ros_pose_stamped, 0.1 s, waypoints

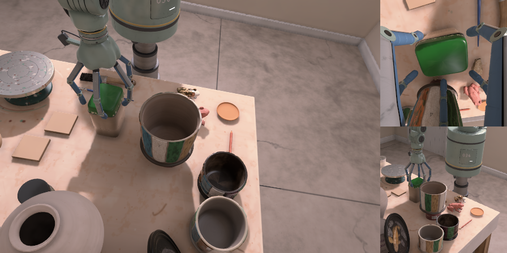R 399 -373 138, 5 4 -100, 39 92 5, 105, tips 0 -70 191, 73 -24 192, 37 51 191, -25 34 192, -61 -20 192. Camera 852 -551 691, -37 45 -81, 62 77 15
pose: {position: {x: 0.3987, y: -0.3734, z: 0.1385}, orientation: {x: 0.199, y: 0.980, z: 0.022, w: 0.021}}
gripper: {position: 0.1049}
thumb: {thumb_x: 0.0000, thumb_y: -0.0701, thumb_z: 0.1913}
index: {index_x: 0.0732, index_y: -0.0238, index_z: 0.1917}
middle: {middle_x: 0.0373, middle_y: 0.0513, middle_z: 0.1914}
ring: {ring_x: -0.0249, ring_y: 0.0343, ring_z: 0.1920}
little: {little_x: -0.0608, little_y: -0.0197, little_z: 0.1916}

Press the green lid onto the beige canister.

pose: {position: {x: 0.3987, y: -0.3734, z: 0.1605}, orientation: {x: 0.199, y: 0.980, z: 0.022, w: 0.021}}
gripper: {position: 0.1414}
thumb: {thumb_x: 0.0000, thumb_y: -0.0841, thumb_z: 0.1913}
index: {index_x: 0.0872, index_y: -0.0278, index_z: 0.1917}
middle: {middle_x: 0.0463, middle_y: 0.0643, middle_z: 0.1914}
ring: {ring_x: -0.0429, ring_y: 0.0593, ring_z: 0.1910}
little: {little_x: -0.0748, little_y: -0.0247, little_z: 0.1917}
